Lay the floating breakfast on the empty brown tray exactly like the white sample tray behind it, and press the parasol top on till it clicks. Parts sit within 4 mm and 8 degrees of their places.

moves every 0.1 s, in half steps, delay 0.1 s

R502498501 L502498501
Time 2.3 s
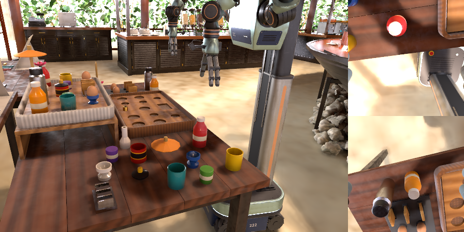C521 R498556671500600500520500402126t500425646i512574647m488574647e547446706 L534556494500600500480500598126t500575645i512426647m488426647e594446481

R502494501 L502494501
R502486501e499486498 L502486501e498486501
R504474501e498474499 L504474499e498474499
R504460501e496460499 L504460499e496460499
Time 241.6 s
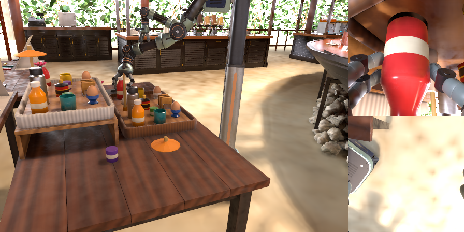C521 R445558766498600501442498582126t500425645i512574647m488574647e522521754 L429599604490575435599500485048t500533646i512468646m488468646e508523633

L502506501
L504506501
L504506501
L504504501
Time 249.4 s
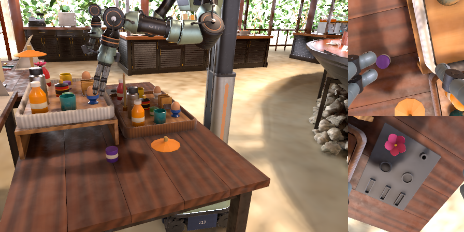C521 R389558637498600501418498557126t500425645i512574647m488574647e466521653 L438561468475597497488500599070t500544646i512458646m488457646e531513489

hold
hold
hold
hold
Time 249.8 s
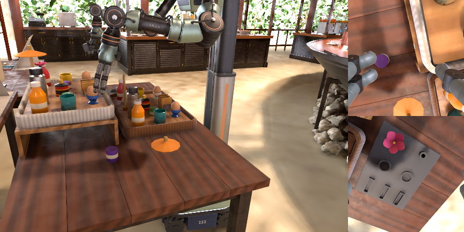C521 R390558639498600501418498557126t500425645i512574647m488574647e466520654 L438560470475597497488500599070t500544646i512458646m488457646e530513490

hold
hold
hold
hold
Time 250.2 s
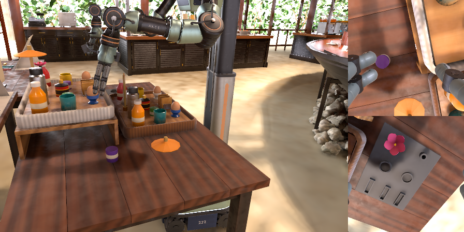C521 R390558638498600501418498557126t500425645i512574647m488574647e466520653 L438561469475597497488500599070t500544646i512458646m488457646e530513490

R501514496500494500500t500509500i500491500m500491500 L508512494t500495499i500505500m500505500
R502534492500486500500t500512500i500488500m500488500 L513530483
R504560486500476500500t500511500i500489500m500489500 L520554470t500495500i500505500m500505500
R504576485498470499500t500509499i500490499m500490499 L526568466t500498500i500501500m500501500
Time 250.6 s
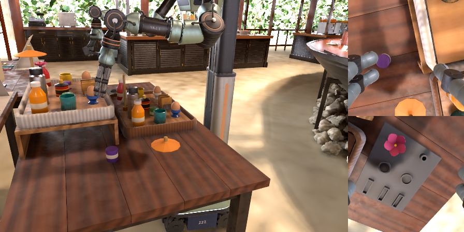C521 R390561637498600501415498553117t500432646i512566647m488566647e467521653 L439564468475597497488500599063t500541645i512461646m488460646e531513490

R503586480499468498500t500507500i500489500m500489500 L529578462t500494500i500505500m500505500
R503590480501466498500t500506500i500489500m500489500 L529584462t500497500i500502500m500502500
R501590480500464500500t500506500i500488500m500488500 L526588466t500492499i500506499m500507499
R503586482500466500500t500507500i500490500m500490500 L523590469t500501500i500500501m500500501
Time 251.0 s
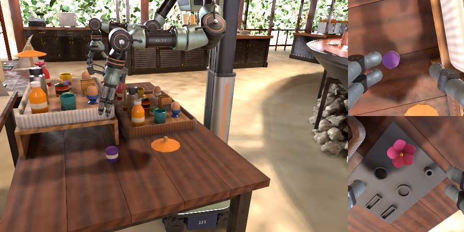C521 R390578633500600500406500534095t500442646i512554647m488554647e468521651 L444579460475597497488500599055t500536645i512464646m488464646e533514491

R502566484498474499500t500507500i500496500m500496500 L519588474i500499500m500499500
R503550490498482499500t500508500i500497500m500497500 L518586480498500501500
R501524496499490502500t500498500 L511566491i500499500
Rt500499500i500496500m500496500 L507548498
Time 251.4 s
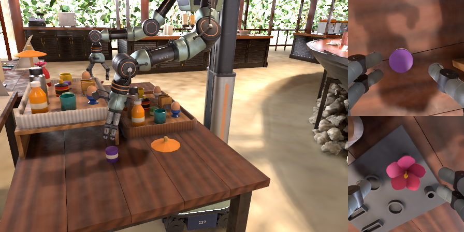C521 R390593630501600500401501515079t500450646i512546647m488545647e466520649 L448598454474597497488500599055t500536645i512464646m488465647e528517495

Rt500503500i500499500m500499500 L502522501
Rt500506500
Ri500498500m500498500
Ri500501500m500501500 L503498503500500500500
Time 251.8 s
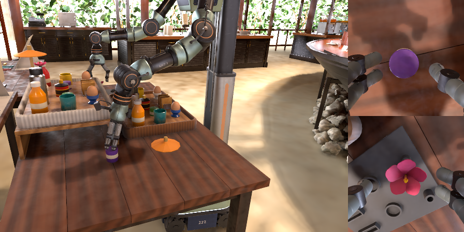C521 R390594629500600500401500513076t500451646i512543647m488543647e466520648 L449605454474597497488500599056t500537645i512464647m488464646e525518497

Ri500498500m500499500
Rt500502500m500498500
Rt500501500i500501500m500501500
R501498504
hold
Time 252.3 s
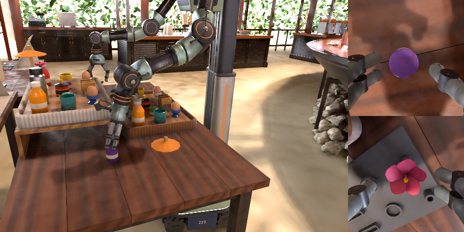C521 R390594630500600500401500513070t500455646i512542647m488542647e466520648 L449605454474597497488500599056t500537645i512464647m488464646e525518497

hold
hold
L500512500
L499530498
L500540500
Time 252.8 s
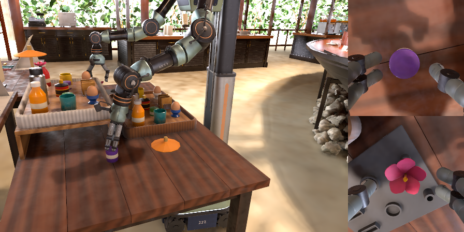C521 R390594630500600500401500513072t500455646i512544647m488544647e466520648 L449607453474597497488500599056t500537645i512464647m488464646e524518497

L499536502
L501520504
hold
hold
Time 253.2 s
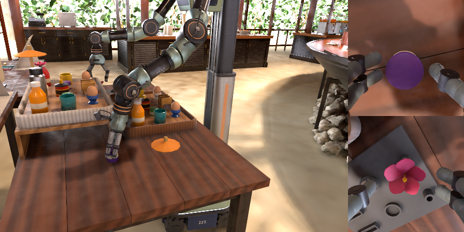C521 R390594630500600500401500513072t500455646i512544647m488544647e466520648 L448613453474597497489500599056t500537645i512464647m488464646e518518499

hold
hold
R500512500
R501528498
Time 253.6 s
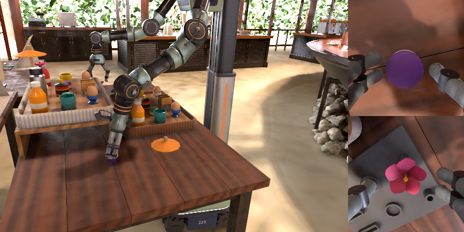C521 R390594630500600500401500513072t500455646i512544647m488544647e466520648 L448613453474597497488500599056t500537645i512464647m488464646e518518499

R502548499
R502558501
R501552502
R501536502
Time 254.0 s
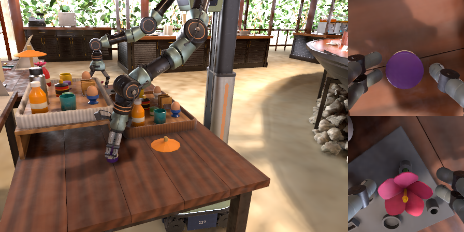C521 R390604629500600500401500513072t500455646i512544647m488544647e463517648 L448613453474597497488500599056t500537645i512464647m488464646e518518499

R503518503
hold
hold
hold
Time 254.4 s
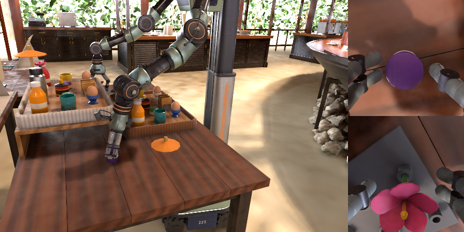C521 R390608629500600500401500513072t500455646i512544647m488544647e460514647 L448613453474597497488500599056t500537645i512464647m488464646e518518499

hold
Rt500503495i500496494m500496494 Lt500496500i500504500m500504500
Rt500504494i500495493m500495493 Lt500488500i500512500m500512500
Rt500504493i500496493m500496493 Li500512500
Rt500505493i500496493m500496493 Lt500488500i500512500m500512500
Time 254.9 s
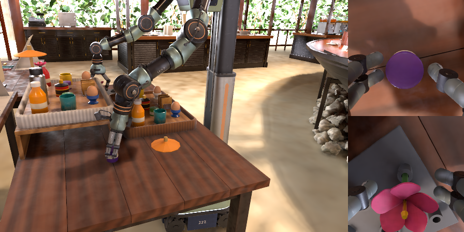C521 R390608629500600500401500513065t500458642i512539643m488540642e460514647 L448613453474597497488500599049t500533645i512467647m488467646e518518499

Ri500496493m500496493 Lt500499500i500501500m500501500
Rt500503496i500496493m500496493 Lt500497499i500502499m500502499
Rt500502497i500496494m500496494 Lt500493497i500504498m500504498
Rt500501497i500495496m500495496
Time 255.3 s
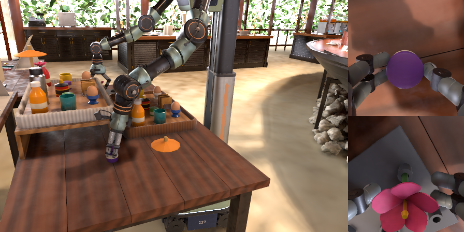C521 R390608629500600500401500513054t500463635i512534634m488534634e460514647 L448613453474597497488500599038t500528646i512473647m488473647e518518499

Rt500502496i500495498m500495498 Lt500492498i500506499m500506499
Rt500503496i500495500m500495500 Lm500507499
Rt500504497i500495500m500495500
Rt500504499i500495500m500495500
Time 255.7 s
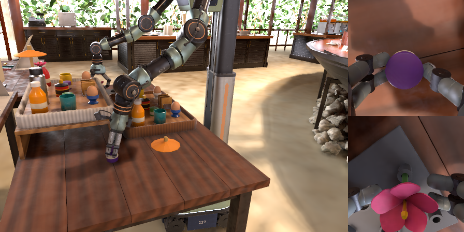C521 R390608629500600500401500513046t500466631i512529630m488529630e460514647 L448613453474597497488500599036t500526645i512474647m488473646e518518499

Rt500504500i500495500m500495500
Rt500504500i500495500m500495500
Rt500506500i500495500m500495500
Ri500495500m500495500
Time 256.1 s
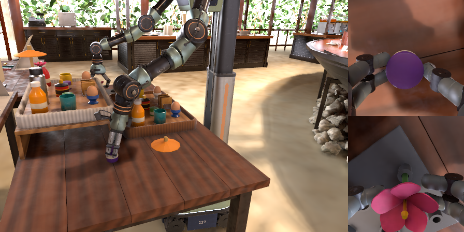C521 R390608629500600500401500513036t500471629i512523630m488523630e460514647 L448613453474597497488500599036t500527645i512474647m488474646e518518499

Rt500505500i500495500m500495500
Rt500504500i500495500m500495500
Rt500504500i500495500m500495500
Rt500504500i500495500m500495500
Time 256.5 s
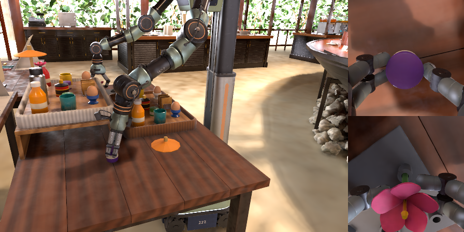C521 R390608629500600500401500513024t500476630i512517630m488517630e460514647 L448613453474597497488500599036t500527645i512474647m488474646e518518499

Rt500505500i500495500m500495500
Rt500505500i500495500m500495500
Rt500505500i500495500m500495500
Rt500505500i500495500m500495500
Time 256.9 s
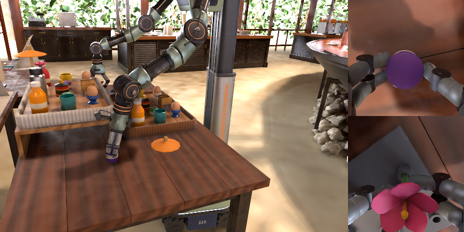C521 R390608629500600500401500513013t500482630i512512631m488512630e460514647 L448613453474597497488500599036t500527645i512474647m488474646e518518499

Rt500505500i500495500m500495500
Rt500505500i500495500m500495500
Rt500501499i500500499m500500499
Rt500501498i500500499m500499499
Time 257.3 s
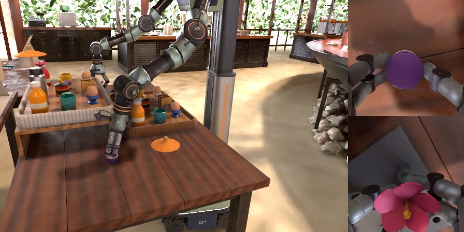C521 R390608629500600500401500513004t500486630i512507631m488507631e460514647 L448613453474597497488500599036t500527645i512474647m488474646e518518499

L501494502
Rt500503498i500498499m500497499 L501474502500504500500
R503494503t500502499 L503450505500508500500
R503476503 L504424509500518500500
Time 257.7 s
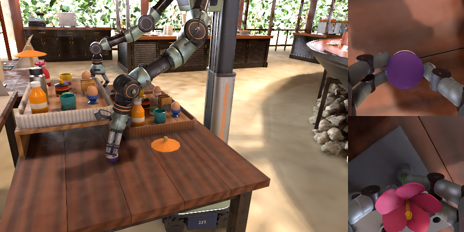C521 R390608629500600500401500513004t500486629i512507630m488507630e460514647 L448612453474597497489500599036t500527645i512474647m488474647e519518499

R503452503 L504408518500530500500
R501422502498504499500 L502404521500538500500
R499400504498508499500 L502408523502540501500
R493388511500514500500 L502416523502542501500
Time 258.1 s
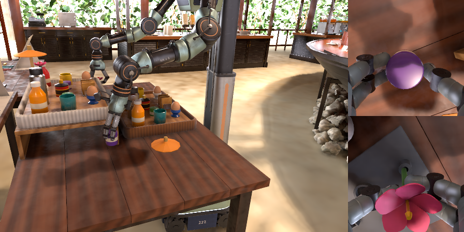C521 R390600629500600500401500514003t500487629i512507630m488507630e464518648 L448596456474597501507501600036t500527645i512474647m488474647e530516494

R490390514500518500500 L501420521502542501500
R490414514500520500500 L502426521500540500500
R492444512501520498500 L502428521500538500500
R495478509501514498500 L502432523500540500500
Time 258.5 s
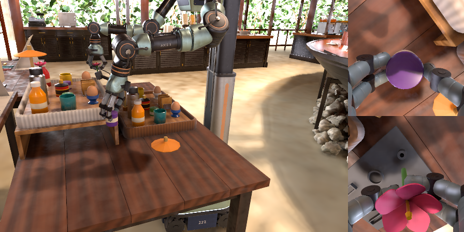C521 R388579631499600500403499525003t500487629i512507630m488507630e467520650 L449580460475597509535500594036t500527645i512474647m488474647e535511488

R496504507 L502436523502540501500
R501512504500502500500 L502440523502540501500
L502446521500538500500
L501464519500532500500
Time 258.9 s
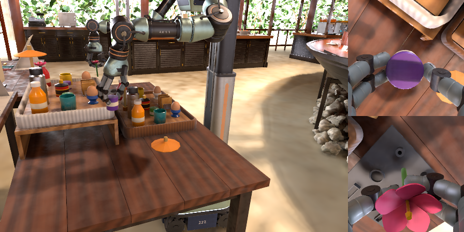C521 R387578632500600500405500531003t500487629i512507630m488507630e465519650 L449567465479596516560500580036t500527645i512474647m488474647e536506483

L500480515500524500500
L501500511500516500500
L502514507500510500500
L503514505
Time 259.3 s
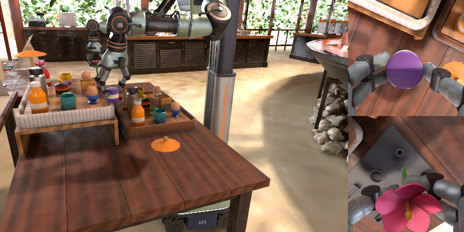C521 R387578632500600500405500531003t500487629i512507630m488507630e465519650 L449563467482596519573500568036t500527645i512474647m488474647e535505483

hold
hold
hold
B497499496
R501500502 B488496484
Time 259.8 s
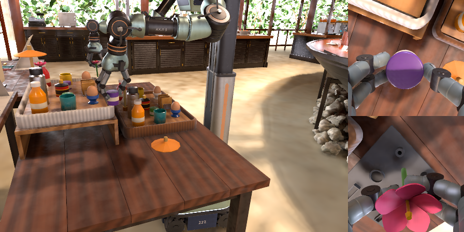C521 R387578632500600500405500531003t500487629i512507630m488507630e465519650 L449565468482596520575500566036t500527645i512474647m488474647e534507484

B474492467
B461488449
B451485438
B447484432
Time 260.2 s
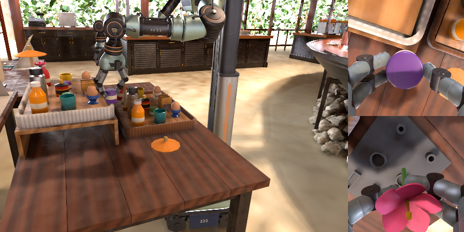C521 R397578649501600500408500539003t500487629i512507630m488507630e478520661 L444566480485596522580499560036t500527645i512474647m488474647e533506489

B445484429
B451486435
B458487444
B469491459
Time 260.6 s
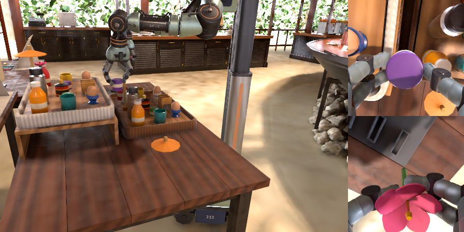C521 R430578687500600500417500556003t500487629i512507630m488507630e509519682 L444564512488597523590501543036t500527645i512474647m488474647e530507503

B483495477
hold
hold
hold
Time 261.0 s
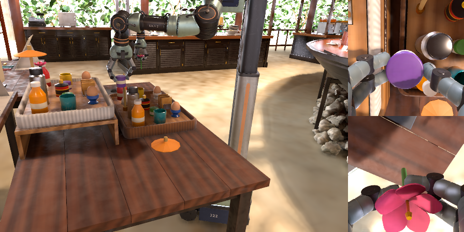C521 R445577699499600500422500563003t500487629i512507630m488507630e523519688 L445565524490596524593500536036t500527645i512474647m488474647e529507509

hold
L508494502500500500500
hold
hold
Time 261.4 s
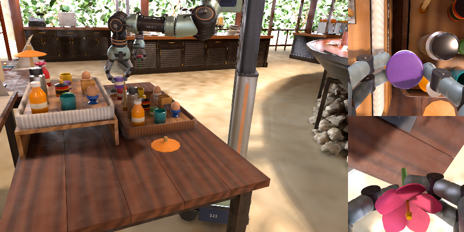C521 R443578698500600500422500562003t500487629i512507630m488507630e523519688 L443565523491596525593500536036t500527645i512474647m488474647e529507508

hold
L499498502
hold
R504494501 L505494504
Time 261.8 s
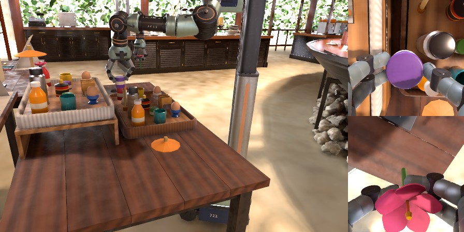C521 R443578699500600500422500562003t500487629i512507630m488507630e523519688 L444565523491596525593500536036t500527645i512474647m488474647e529507509

R506476502 L515484514
R506456502 L527474530
R503446503 L544476560
R503448503 L556486584
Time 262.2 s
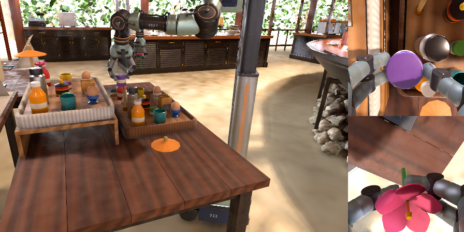C521 R444575699500600500422500562003t500487629i512507630m488507630e523520688 L445564525491596525593500536036t500527645i512474647m488474647e532506507

R501464502 L561498602
L557508604
L549518609
L540526610
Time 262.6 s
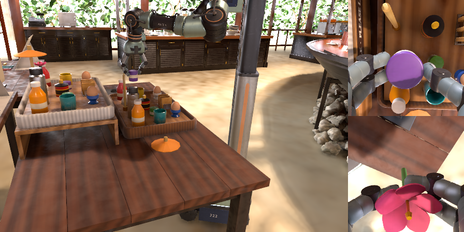C521 R444567699500600500422500562003t500487629i512507630m488507630e522519688 L456562542490597524593500536036t500527645i512474647m488474647e539510508

L530534610
L522542610
L511550605
L503560602
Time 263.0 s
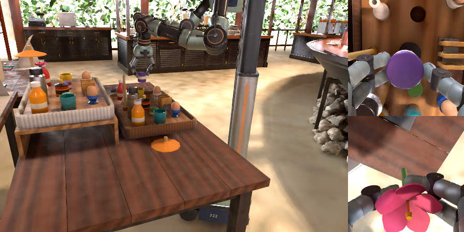C521 R444567699500600500422500562003t500487629i512507630m488507630e522519688 L463570566490596525593500536036t500527645i512474647m488474647e545526531

L495570594
L490578582
L488590567
L489594549
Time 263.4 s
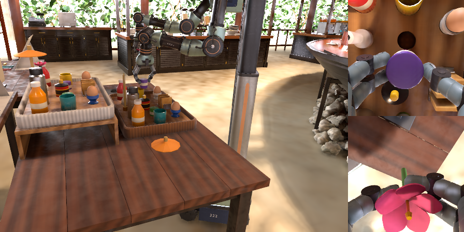C521 R444567699500600500422500562003t500487629i512507630m488507630e522519688 L462584585491597525593499536036t500527645i512474647m488474647e546534558

L495584528499498502500
L499564512
L500534500
R504498499
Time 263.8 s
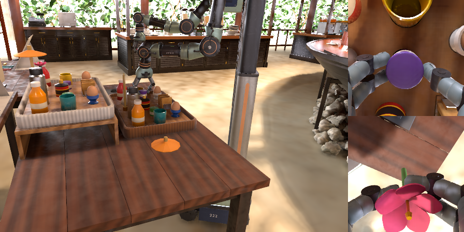C521 R443567699500600500422500562003t500487629i512507630m488507630e522519688 L460601593491597524593500537036t500527645i512474647m488474647e544534567

hold
hold
hold
L502502499
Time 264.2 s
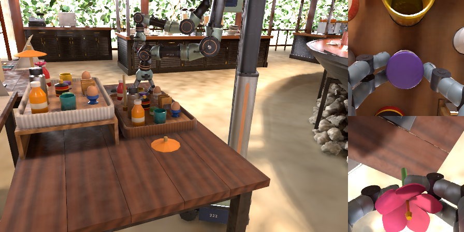C521 R444567699500600500422500562003t500487629i512507630m488507630e522519688 L460603592490597524593500537036t500527645i512474647m488474647e544534566

L503506497
L503508497
L502508499
L502508501
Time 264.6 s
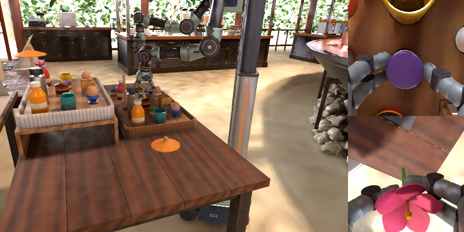C521 R444567699500600500422500562003t500487629i512507630m488507630e522519688 L460604592490597524593500537036t500527645i512474647m488474647e544534566

L502508501
L500508500
L502508501
hold
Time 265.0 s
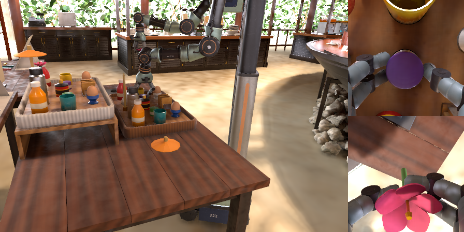C521 R444567699500600500422500562003t500487629i512507630m488507630e522519688 L460606592490597524593500537036t500527645i512474647m488474647e544534566

hold
hold
Lt500496499i500503499m500503499
Lt500501500i500501500m500501500
Lt500502500i500498500m500498500
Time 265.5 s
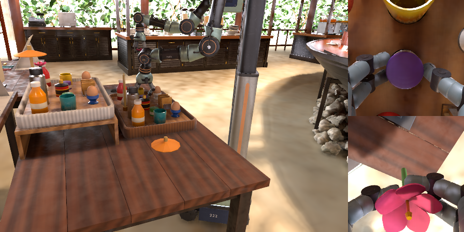C521 R444567699500600500422500562003t500487629i512507630m488507630e522519688 L460607592490597524593500537037t500527645i512474647m488473647e544534566

Lt500503500i500497500m500497500
Lt500503500i500496500m500496500
Lt500507500i500492500m500492500
Lt500507500
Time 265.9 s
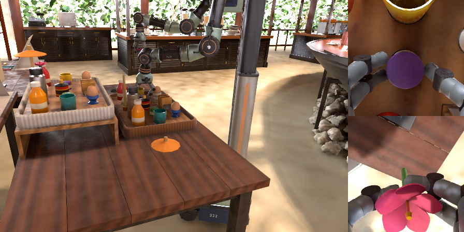C521 R444567699500600500422500562003t500487629i512507630m488507630e522519688 L460607592490597524593500537042t500530645i512471647m488471647e544534566

hold
hold
hold
L501488498
L501470498
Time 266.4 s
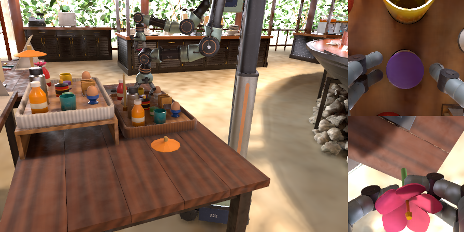C521 R444567699500600500422500562003t500487629i512507630m488507630e522519688 L460607592490597524593500537055t500537645i512465647m488465647e544534566

L501442496498500501500
L500416492
L498402483493500504500
L496400470488498507500
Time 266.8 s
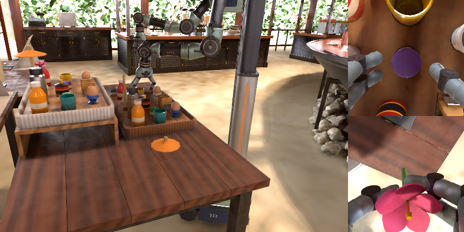C521 R444567699500600500422500562003t500487629i512507630m488507630e522519688 L460597591489597523593501537055t500537645i512465647m488464647e545535566

L493404457481496509500
L489408447478496511500
L489422447479498509500
L493444457481498507500
